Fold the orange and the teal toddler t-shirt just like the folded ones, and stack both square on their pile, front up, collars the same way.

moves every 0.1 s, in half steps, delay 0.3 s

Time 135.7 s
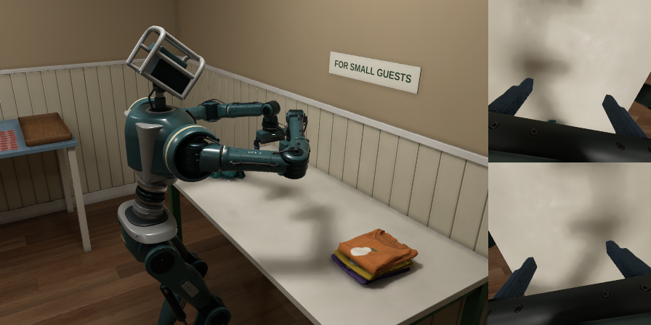C522 R547670636500600500586500550110e540630561 L526670673500600500414500450110e464629709

B497530500
B498529500
B498527500
B498526500
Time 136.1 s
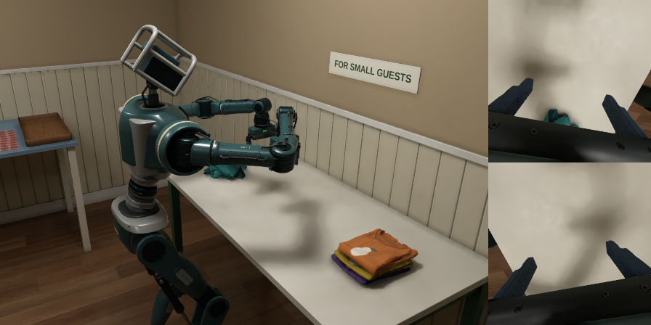C522 R540670646500600500587500550110e531630573 L519670683500600500414500450110e456629721

B498524500
B498523500
B498520500
B499519500
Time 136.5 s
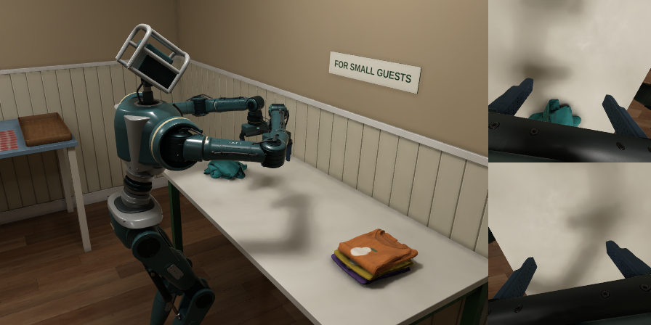C522 R532670657500600500587500550110e524630583 L511670694500600500414500450110e449629731

B499517500
B499515500
B499512500
B499511500
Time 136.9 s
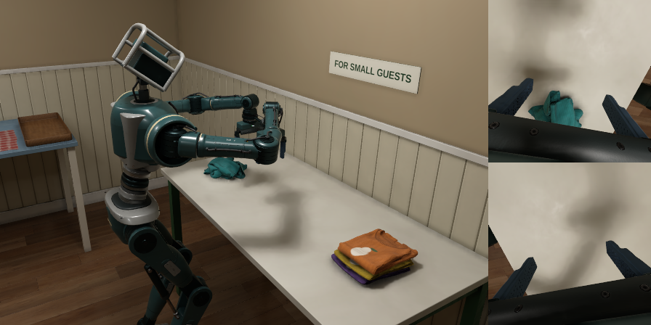C522 R527670665500600500587500550110e519630591 L506670702500600500414500450110e444629739

B499509500
B500507500
B500504500
B500502499
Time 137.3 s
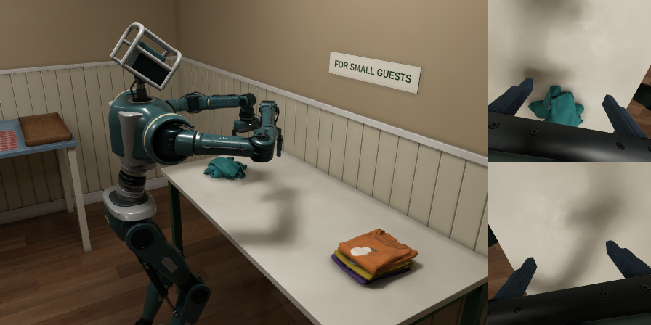C522 R524670669500600500587500550110e515630595 L503670706500600500414500450110e440629744

hold
hold
hold
R493506513500500500497 L491502516500500500497
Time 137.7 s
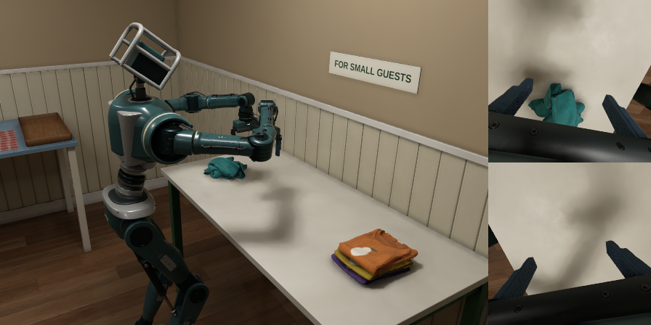C522 R523670670500600500587500550110e514630597 L502670707500600500414500450110e439629746

R485512528500500500491 L481504533500500500491
R476516544 L471508553
R471520553500500500493 L466510564500500500493
R471522558 L462510569
R471522558500500500494 L462510569500500500494
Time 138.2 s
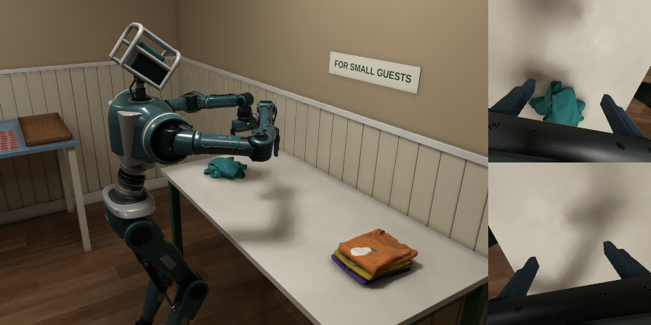C522 R522671673500600500587500550101e514630600 L500671710500600500413500450101e437630748

R470522555 L462510569
R470524555500498500494 L462508569500498500494
R470524555 L461508568
R469522557502500501494 L461510568499500502494e449496530
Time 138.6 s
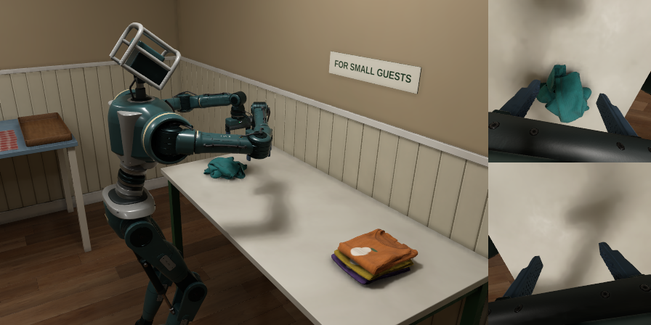C522 R515676685500600500587500550088e513633611 L492673725500600500413500450088e426632758

R471522558 L462510569
R472522556501500498494 L464508567502500501494
R469522557 L461510568
R470520555500500500496e474498553 L463510565500500500496
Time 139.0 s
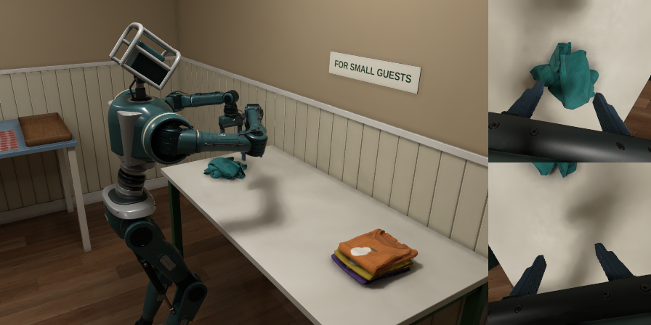C522 R510681696500600499586501551077e509635623 L485675738501600500414500449077e414633766

R476518544 L470508555
R484514533 L478506541
R492508519 L489502522
hold
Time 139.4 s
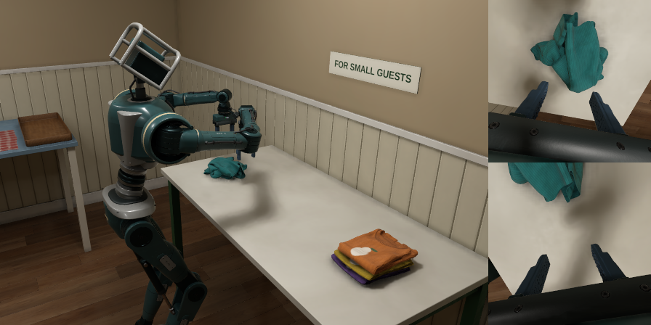C522 R502686710500600500586500550066e504636635 L475677755500600500414500449066e403633770

L500500500
hold
hold
hold
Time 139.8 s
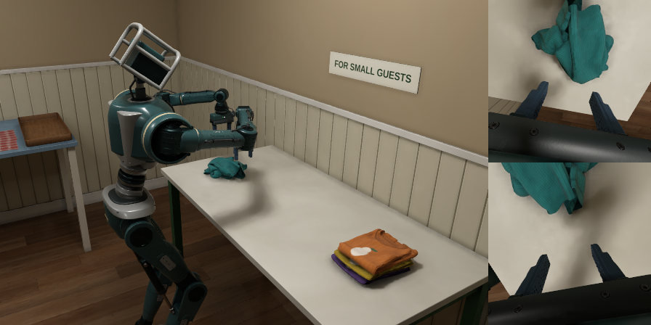C522 R500688715500600500586500551066e501636640 L473678761500600500414500449066e399633771

L506500502500508500500
L512500504500516500503
L516502504500524500500
L521504505500532500500
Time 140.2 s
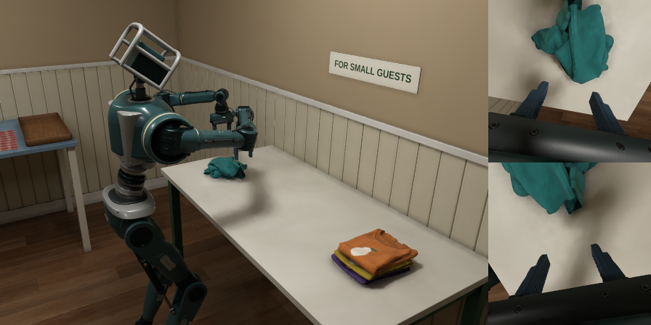C522 R500688714500600500586500551066e501636639 L473678761500600500413500450066e399633771

L523504506500534500500
L523506506500534500500
L522508504500534500500
L520508502500532500500
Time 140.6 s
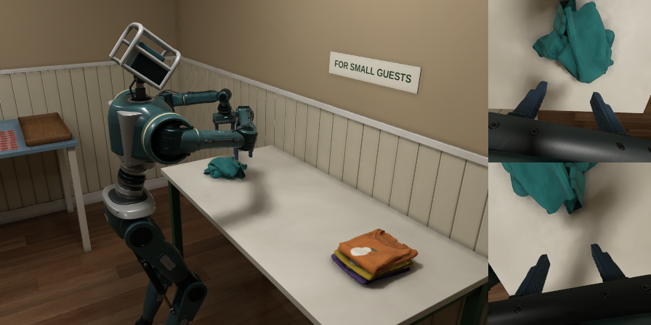C522 R500688714500600500586500551066e501636639 L477678762500600500405500469069e402633770

L520510502500532500503
L522512504500534500500
L522514501500534500500
L520514502500534500500e517496493
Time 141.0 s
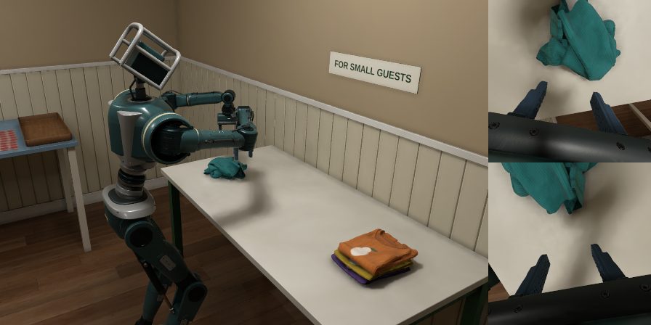C522 R500688714500600500586500551066e501636639 L481680763500600500400500494069e407633769

L520516502500534500500
L522514501498534499500
L521516498498534499500
L520518500500532500504
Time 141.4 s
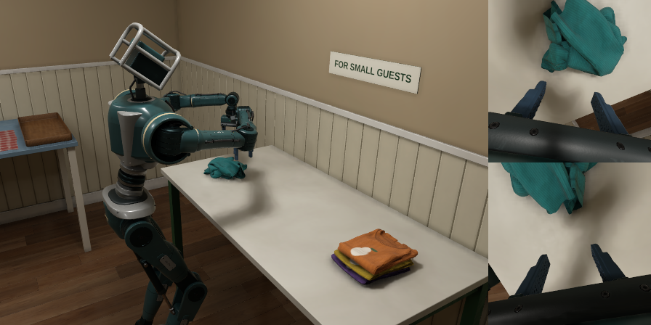C522 R500688714500600500586500551066e501637639 L486683763500600500402499520072e411634767

L520520500500534500500
L518522498500534500500
L518522498500534500500
L518522498501532498500
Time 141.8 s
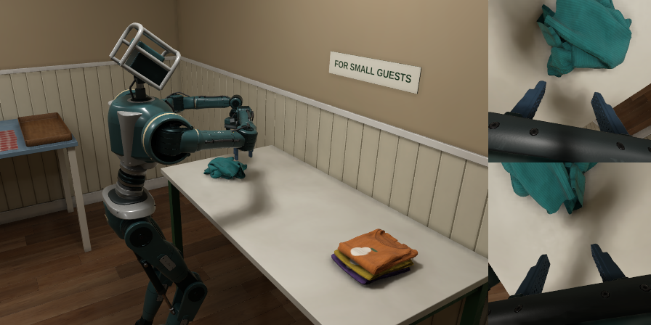C522 R500688714500600500586500551066e501637639 L491687763500600500410500544076e415634765

L520524497501532498500
L520530497500534500503
L519538494500534500500
L516548494500532500500
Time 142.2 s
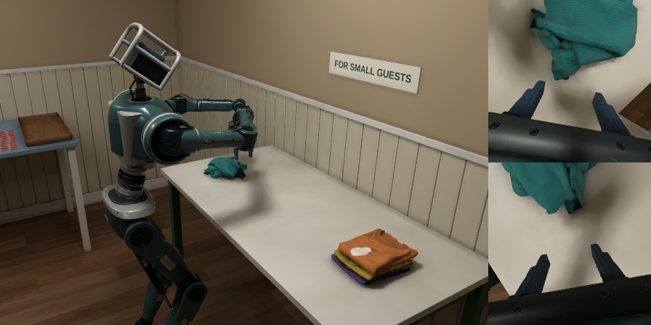C522 R500688714500600500586500551066e501637639 L495692763500600500425500566076e419636762

L515544496500528500500
L512534497500520500500
L507518497500510500500
L501506498
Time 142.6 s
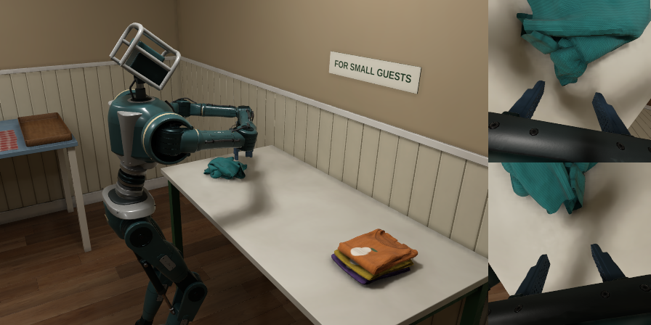C522 R500688714500600500586500551066e501637639 L499701762500600500443500582078e424640758

hold
hold
hold
hold
hold
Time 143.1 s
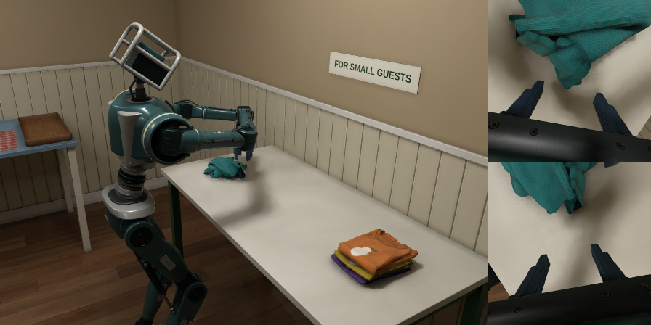C522 R500688714500600500586500551066e501637639 L500704762500600500449499586079e426642756

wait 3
L502506501
L502516501
L500526500
L500532500
L500534500
L500534500
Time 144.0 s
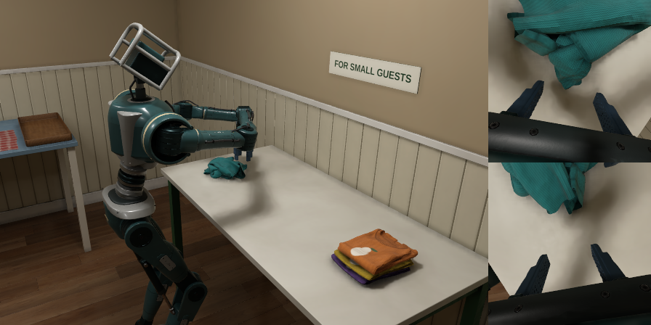C522 R500688714500600500586500551066e501637639 L500706762500600500449500586079e426642756

L500534500e503508492
L499534502
L500526500
L500520500
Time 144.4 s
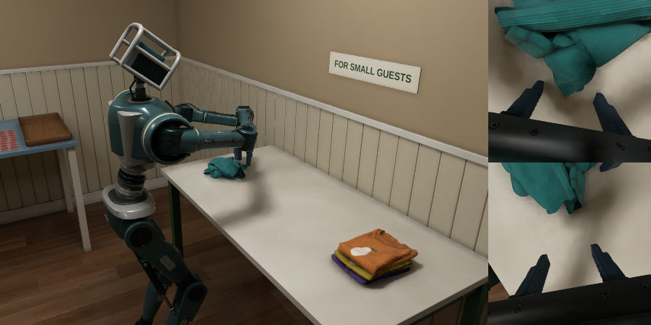C522 R500688714500600500586500551066e501637639 L500712762500600500449500586079e427646754

L500510500
hold
hold
L500502500500500500487
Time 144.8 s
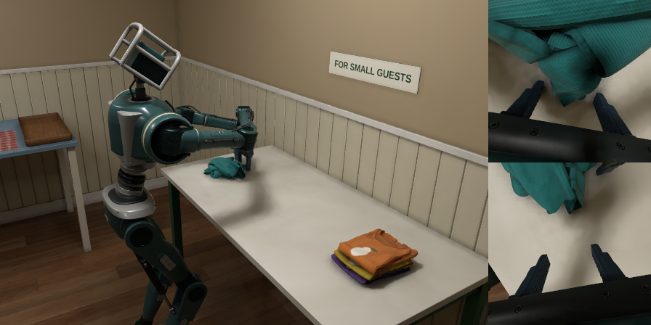C522 R500688714500600500586500551066e501636639 L500719762500600500449500586079e428647752

hold
hold
hold
L499502502500500500487
hold
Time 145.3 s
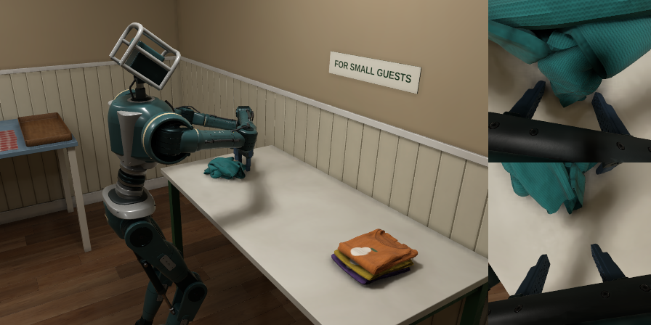C522 R500688714500600500586500551066e501636639 L501719762500600500449500586070e428648752

hold
hold
hold
hold
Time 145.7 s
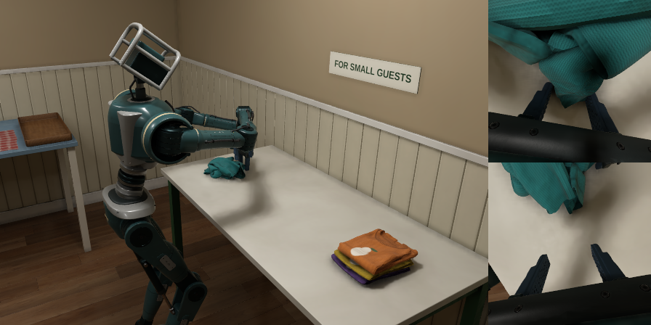C522 R500688714500600500586500551066e501636639 L501719762500600500449501586053e428648753

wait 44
L499502502502500501490
L499502502502500501490
L499502502500500500490
L499502502500500500493
hold
hold
